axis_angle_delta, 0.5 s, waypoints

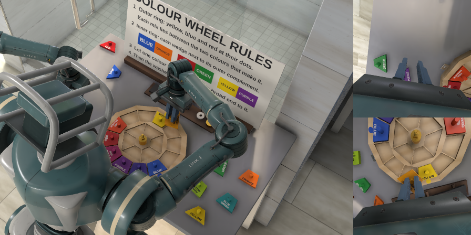R 445 -62 87, -20 -2 -98, 11 99 -4, 12. L 334 268 60, 0 1 -100, 17 -99 -1, 27. Base. Camera -296 -528 1401, 47 28 -83, 56 -83 4

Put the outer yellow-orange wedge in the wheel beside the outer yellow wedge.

right position: -0.5 4.3 -0.4; rotation: -0.02 -0.01 1.00 38.6; gripper: 0.8
base: 0.0 0.0 0.0
